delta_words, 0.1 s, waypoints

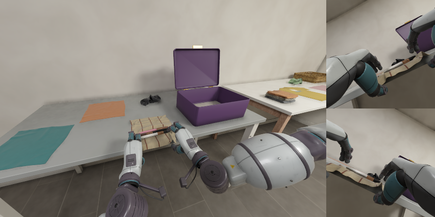R 46 407 454, -37 56 74, -17 -82 54, 60, tips 21 18 153, 30 98 154, 6 99 155. L -116 411 399, -11 56 82, 17 82 -54, 60, tips 21 -18 153, 30 -98 155, 6 -99 154. Base. Head -16 28. Camera 1215, 0 47 88, 100 0 0

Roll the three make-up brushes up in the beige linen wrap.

R up 2 ccw 1 close 3t500502500i500498500m500497500 L left 1 up 2 tipaway 0 close 2t500498500i500502500m500502500 B500500500
